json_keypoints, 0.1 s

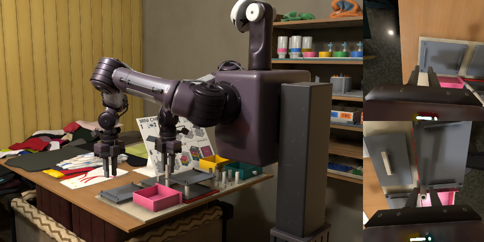R 465 13 114, 0 0 -100, -100 0 0, 29. L 566 217 117, 0 0 -100, 0 -100 0, 22. Base. Camera -620 990 554, 71 -69 -17, -70 -72 0
{"right": {"points": [464.7, 12.9, 233.5, 489.3, 13.2, 113.6, 440.2, 13.3, 113.5]}, "left": {"points": [566.2, 217.1, 236.6, 566.0, 196.0, 116.6, 566.2, 238.3, 116.6]}, "base": [0.0, 0.0, 0.000]}

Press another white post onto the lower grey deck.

{"right": {"points": [463.3, -15.4, 238.5, 488.0, -15.1, 118.5, 438.9, -15.0, 118.5]}, "left": {"points": [566.2, 217.1, 236.3, 566.0, 196.0, 116.3, 566.2, 238.3, 116.3]}}
